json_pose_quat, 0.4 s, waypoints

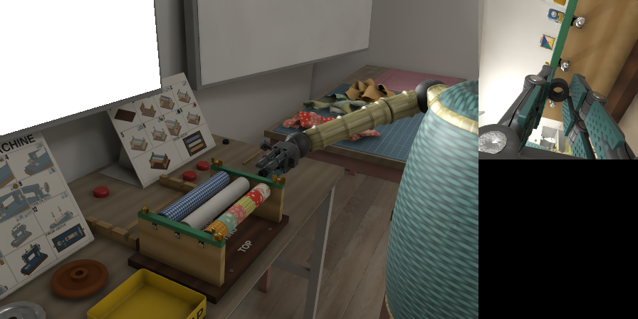R 595 -116 854, -11 99 0, 1 0 -100, 23. Base. Camera 19 851 1394, 52 -75 -41, -81 -58 4
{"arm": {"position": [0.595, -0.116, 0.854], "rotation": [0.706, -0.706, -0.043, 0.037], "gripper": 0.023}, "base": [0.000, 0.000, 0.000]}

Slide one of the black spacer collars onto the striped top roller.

{"arm": {"position": [0.584, -0.115, 0.854], "rotation": [0.706, -0.706, -0.044, 0.038], "gripper": 0.015}}
